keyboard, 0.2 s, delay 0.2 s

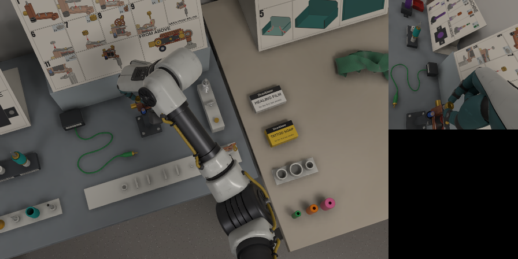R -133 1084 412, 0 100 -1, -96 0 29, 3, tips 15 34 124, 16 60 125, 7 45 63, -10 42 56, -22 42 51. Base. Camera 1327, 0 96 29, 100 0 0

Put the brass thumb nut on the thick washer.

> d1 w1 x3
